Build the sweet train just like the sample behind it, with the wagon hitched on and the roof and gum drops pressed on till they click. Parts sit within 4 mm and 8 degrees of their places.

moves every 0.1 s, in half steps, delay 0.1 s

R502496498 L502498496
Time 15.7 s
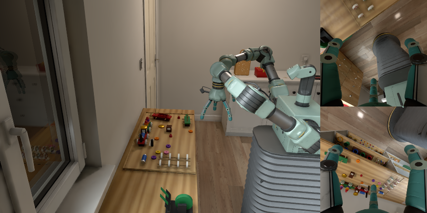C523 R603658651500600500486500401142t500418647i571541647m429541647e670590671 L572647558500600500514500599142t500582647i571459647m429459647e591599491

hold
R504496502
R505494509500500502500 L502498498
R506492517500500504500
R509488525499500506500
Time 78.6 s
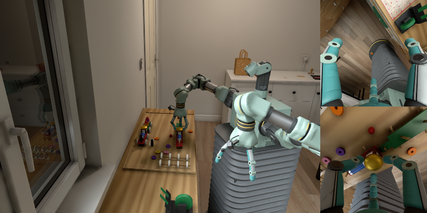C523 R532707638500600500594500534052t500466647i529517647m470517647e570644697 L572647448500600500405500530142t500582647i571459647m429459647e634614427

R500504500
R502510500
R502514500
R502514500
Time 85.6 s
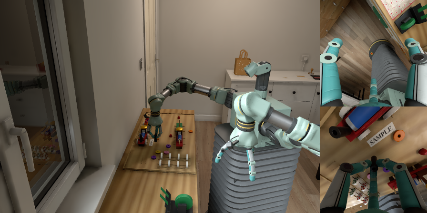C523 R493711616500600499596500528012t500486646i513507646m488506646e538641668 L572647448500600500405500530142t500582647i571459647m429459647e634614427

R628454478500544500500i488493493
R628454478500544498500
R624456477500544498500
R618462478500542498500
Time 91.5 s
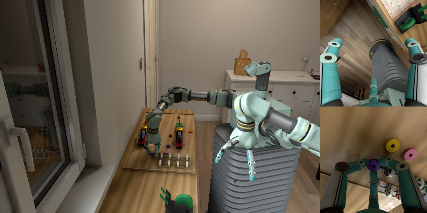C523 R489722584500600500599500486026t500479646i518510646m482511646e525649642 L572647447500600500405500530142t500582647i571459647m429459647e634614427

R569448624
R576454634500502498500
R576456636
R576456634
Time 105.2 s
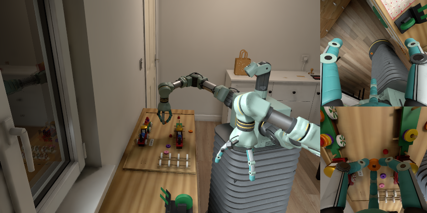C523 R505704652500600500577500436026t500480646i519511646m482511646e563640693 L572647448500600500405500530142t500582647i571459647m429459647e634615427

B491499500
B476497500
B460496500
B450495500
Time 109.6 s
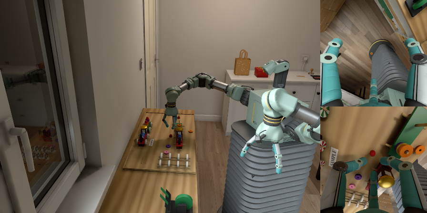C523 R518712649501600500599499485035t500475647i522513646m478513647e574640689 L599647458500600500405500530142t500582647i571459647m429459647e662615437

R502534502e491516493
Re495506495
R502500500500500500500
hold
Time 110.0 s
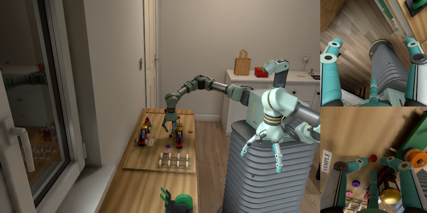C523 R517721649500600500599500486033t500476647i522513646m479512647e573642688 L599647458500600500405500530142t500582647i571459647m429459647e662614437

hold
R502524500
R502548500t500504500i497498500m504498500
R502548500t500511500i490494500m509495500
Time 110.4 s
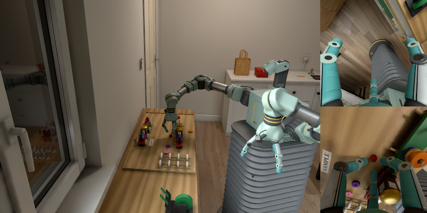C523 R517721649500600500599500486033t500476647i522513646m479512647e573643688 L600647458500600500405500530142t500582647i571459647m429459647e662615437

R500524500t500504498i495497498m505497498
Rt500502500i498499500m502499500
Rt500502500i498499500m502499500
Rt500507498i492495497m508495497
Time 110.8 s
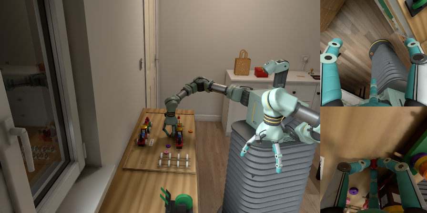C523 R517728649500600500599500486019t500482646i515509645m485509646e572646687 L599647458500600500405500530142t500582647i571459647m429459647e662615437

R502494500t500502500i499499500m502499500
R502472500t500502499i498499499m503499499
R502446500t500507497i491495495m510495495
R504418502t500514493i483490490m517490489
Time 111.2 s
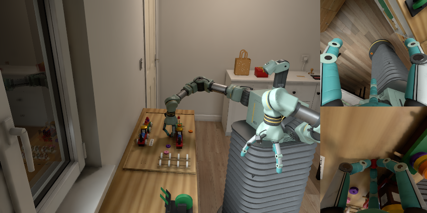C523 R517727649500600500599500486016t500484646i514508646m487508646e572645687 L599647458500600500405500530142t500582647i571459647m429459647e662615437

R511406507t500514492i481489488m518489488
R531408524500502500500i482490489
R555418545500504500500t500513493m517490489
R576436566
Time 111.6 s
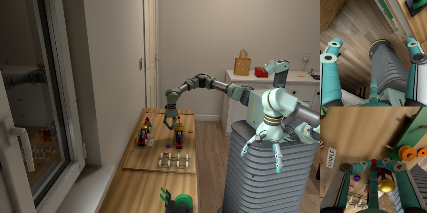C523 R519712650500600500599500486012t500486645i513507645m488507645e576639691 L599647458500600500405500530142t500582647i571459647m429459647e662615437

R584454571500504500500
R564492554
R536524531500502498500
R513530510
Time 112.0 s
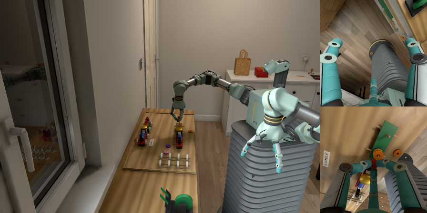C523 R532703661499600500599501483012t500486645i513507645m488507645e590639702 L600647458500600500405500530142t500582647i571459647m429459647e662615437

hold
R502502500
R504498500
hold
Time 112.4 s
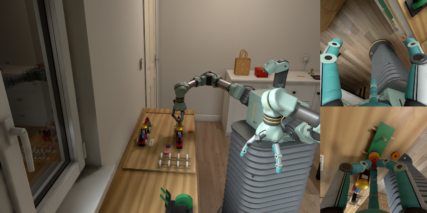C523 R533707662500600500599500483012t500486645i513507645m488507645e591641703 L599647458500600500405500530142t500582647i571459647m429459647e661615437

hold
hold
R500504500
R500510498
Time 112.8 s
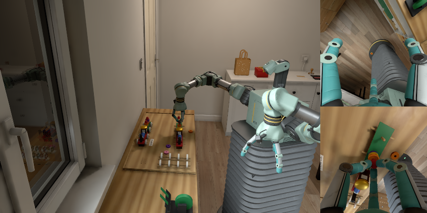C523 R533707663500600500599500483012t500486645i513507645m488507645e591641703 L600647458500600500405500530142t500582647i571459647m429459647e662615437

R500514500
R502514500
R502518500
R502522500
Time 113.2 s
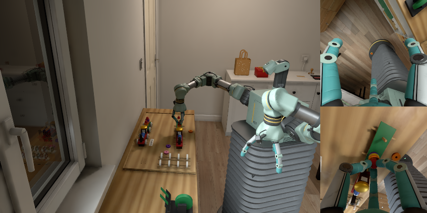C523 R533710663500600500599500483012t500486645i513507645m488507645e590641703 L599647458500600500405500530142t500582647i571459647m429459647e661615437

R502528500
R502534500
R504536502
R503538504
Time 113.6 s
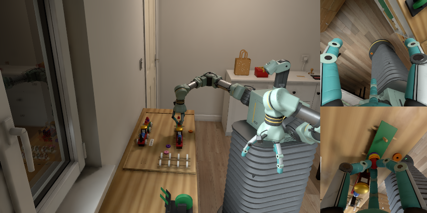C523 R533711662499600500599501483012t500487645i514507644m489507644e590642703 L600647458500600500405500530142t500582647i571459647m429459647e661615437

hold
R503536504
hold
R503534504
R503522504
R503510504
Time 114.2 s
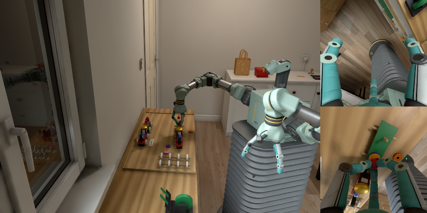C523 R533711662499600500598501483012t500487644i514508644m490507643e590642703 L600647457500600500405500530142t500582647i571459647m429459647e661614437

R503502504
R504494502
R504490502
R504488500
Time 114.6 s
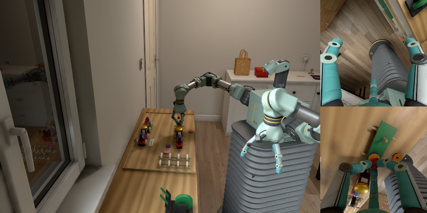C523 R533711662500600500599500483012t500487645i513508645m489507644e590642703 L599647458500600500405500530142t500582647i571459647m429459647e661614437

R504488500
hold
hold
hold
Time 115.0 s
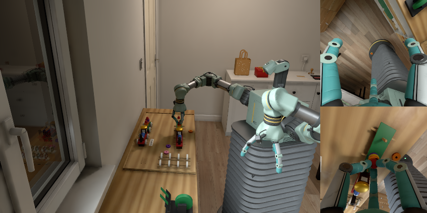C523 R533710662500600500599500483012t500486645i513507645m489507645e590642703 L599647458500600500405500530142t500582647i571459647m429459647e662615437

hold
R502502500
R502506500t500510495i487492493m513493493
Rt500503499i495497498m505498498
Rt500499500i501500500m499500500
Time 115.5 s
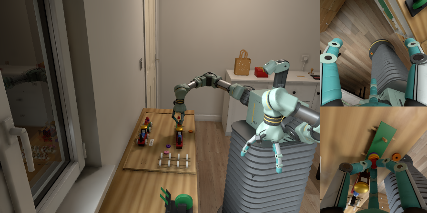C523 R533711663500600500599500483012t500486645i513507645m488507645e590642703 L599647458500600500405500530142t500582647i571459647m429459647e661615437

R502500500t500498500i502501500m498501500
Rt500497500i503502500m498501500
Rt500496500i503502500m497502500
Rt500493500i505503500m493504500
Rt500494501i504503501m494503501
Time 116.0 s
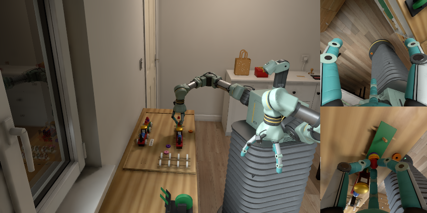C523 R533711663500600500599500483019t500482645i516509646m486508645e590642703 L600647458500600500405500530142t500582647i571459647m429459647e661615437

Ri503502501m495503501
Rt500498501
R502496500
Ri501501500
R502490500
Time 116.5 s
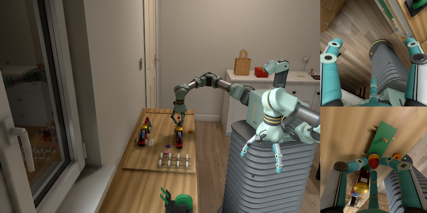C523 R533711663500600500599500483032t500476647i520512646m479512646e590642703 L599647458500600500405500530142t500582647i571459647m429459647e661615437

R506468501e500484498
R516448502500502500500t500495500i504502500m496502500
R551452508500510500500i504502500
R591474515500518500500
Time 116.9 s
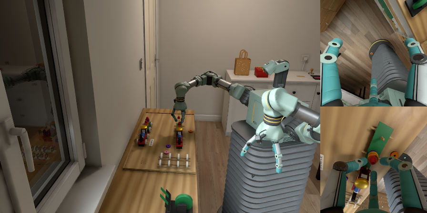C523 R536704663500600500598500481038t500472647i523513646m477513646e593640705 L599647458500600500405500530142t500582647i571459647m429459647e662615437

R609506518500522500500
R601532517502520500500
R567560510500514500500
R534580504
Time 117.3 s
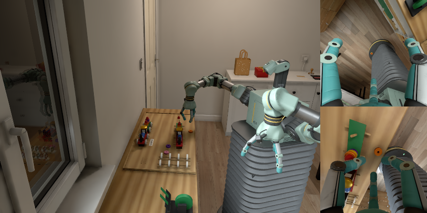C523 R552707666499600500596501470041t500471647i525514646m475514646e604646711 L600647458500600500405500530142t500582647i571459647m429459647e662615437

R510584501
R504572500
R502544500
hold
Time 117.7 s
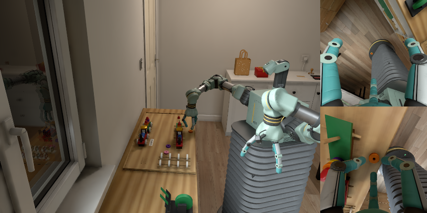C523 R554722666500600500595500469041t500471647i525514646m475514646e606650712 L599647458500600500405500530142t500582647i571459647m429459647e661615437

R502502500
hold
hold
R502520500
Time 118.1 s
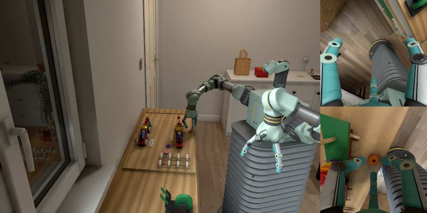C523 R554723666500600500595500469041t500471647i525514646m475514646e606650712 L600647458500600500405500530142t500582647i571459647m429459647e661615437

R502538500t500504500i497498500m503498500
R504536500502500500500t500505500i496498500
R502518500t500505500i496498500m504498500
Rt500505500i496498500m504498500
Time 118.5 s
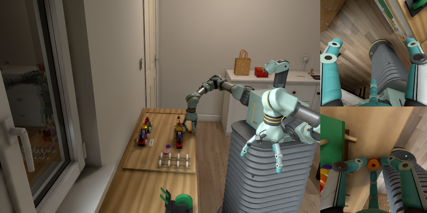C523 R554728666500600500595500469035t500475647i522513646m478513646e605650711 L599647458500600500405500530142t500582647i571459647m429459647e661615437

Rt500504500i496498500
Rt500501500i499499500m501499500
R502494500t500504498i495497498m505497498
R502474500t500508496i490494495m510494495
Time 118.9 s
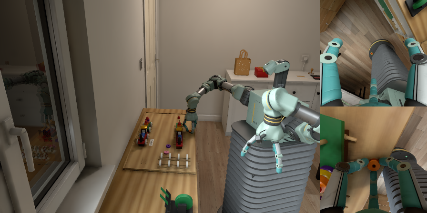C523 R554729666500600501595500469029t500478647i520511647m480511646e605650711 L600647458500600500405500530142t500582647i571459647m429459647e661615437

R500448500t500510495i487492493m513493493
R496422503500498500500m512493494
R485410510500496500500
R457412525500490500500
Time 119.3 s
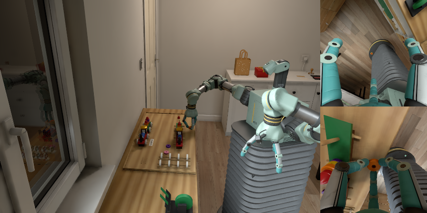C523 R554719667500600501595501469026t500480645i518511646m481510645e606650712 L599647458500600500405500530142t500582647i571459647m429459647e661615437

R429422539500486500500i489493495m512494495
R411434549500482498500
R409448551500482500500
R435484538500486500500
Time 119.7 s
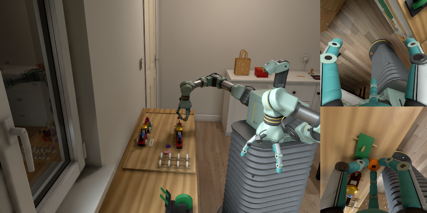C523 R541706674500600500597500478026t500480645i518511646m481511645e603646710 L599647458500600500405500530142t500582647i571459647m429459647e661615437

R465516522
R491526509502496500500
R500516502
hold
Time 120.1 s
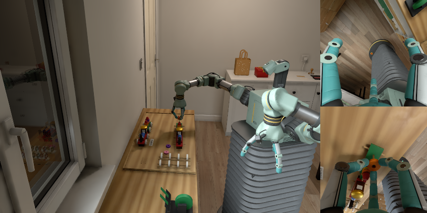C523 R534708678500600500598500483026t500480645i518511646m481511645e598644708 L599647458500600500405500530142t500582647i571459647m429459647e661615437

hold
hold
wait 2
R502504500
R502514500
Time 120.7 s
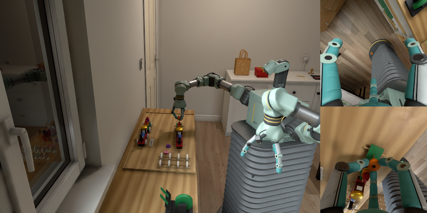C523 R534708677500600501599500483026t500480645i518511646m481511645e598645708 L599647458500600500405500530142t500582647i571459647m429459647e661615437

R502526500
R500536500
R502544500
R502548500t500506498i491495496m509495496e493504495
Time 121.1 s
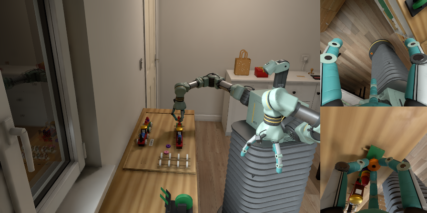C523 R534713678500600501599500483026t500480645i518511646m481511645e597646707 L599647458500600500405500530142t500582647i571459647m429459647e661615437

R502534500t500502499i497498499m503498499e491500495
R502516500t500499500i501500500m499500500
Rt500498500i502501500m498501500
R502500500t500497500i503502500m497502500
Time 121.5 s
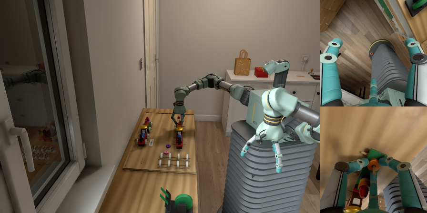C523 R534720678500600501599500483028t500478646i519511646m480511646e596646707 L599647458500600500405500530142t500582647i571459647m429459647e661615437

Rt500496500i503502500m497502500
R502498500i503502500
Rt500497500i503501500
Rt500498500i502501500m498501500
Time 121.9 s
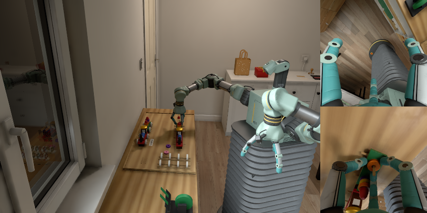C523 R534720678500600501599500483036t500474646i523513646m477513646e596646707 L599647458500600500405500530142t500582647i571459647m429459647e661615437

Rt500498501m498501501
R502496498
hold
Rm500501500
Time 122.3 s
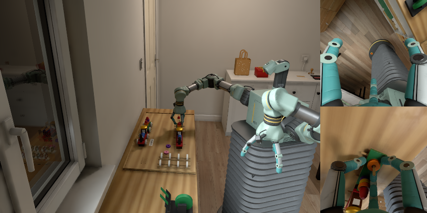C523 R534720678500600501599500483041t500472647i524514646m475514647e596646707 L599647458500600500405500530142t500582647i571459647m429459647e661615437

hold
hold
R502466500
R502434498
